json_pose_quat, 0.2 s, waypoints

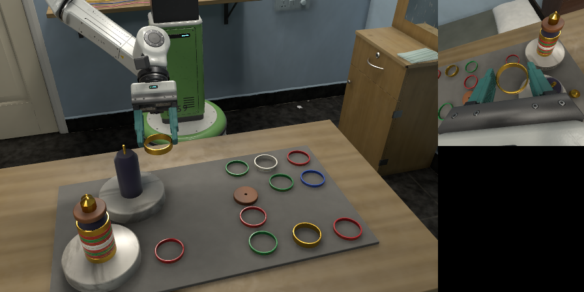R 772 -142 188, 83 -7 -55, -8 -100 0, 59. Base. Camera 1478 -162 669, -79 17 -58, 21 98 -1
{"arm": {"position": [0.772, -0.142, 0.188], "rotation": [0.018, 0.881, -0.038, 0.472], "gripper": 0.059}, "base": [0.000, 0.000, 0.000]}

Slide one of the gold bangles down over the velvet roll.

{"arm": {"position": [0.757, -0.190, 0.196], "rotation": [0.022, 0.880, -0.045, 0.472], "gripper": 0.053}}
